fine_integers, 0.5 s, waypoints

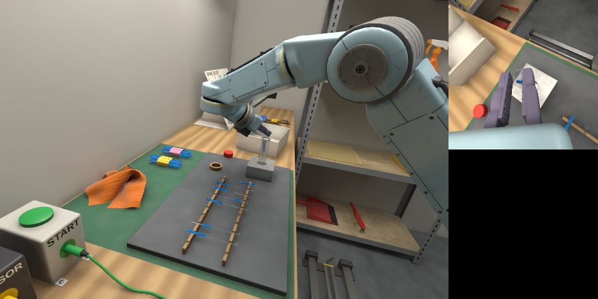R 480 -348 160, -62 -59 -51, -66 75 -7, 14. Base. Camera 451 318 364, 20 -90 -39, -96 -25 10
48019,-34813,15963,7184,-20241,4995,1400,0,0,0

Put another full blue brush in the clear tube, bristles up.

47968,-31913,15654,5690,-24932,4416,1400,0,-8,0
